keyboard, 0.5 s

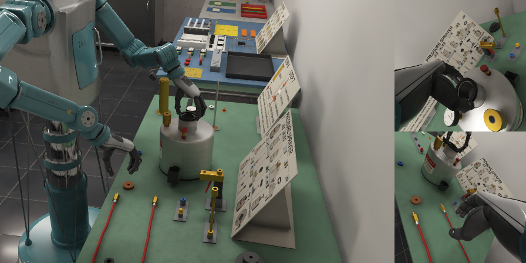R -180 688 997, 0 100 0, 91 0 41, 40, tips 15 19 124, 24 74 125, 6 74 125. L 10 645 1312, 2 100 2, -90 1 43, 61, tips 16 -8 125, 24 -85 126, 6 -84 126. Base. Camera 868, 3 48 88, 100 -6 0

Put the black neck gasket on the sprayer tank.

L> z10 thumb 0 16 0 index 0 -10 0 middle 0 -12 0
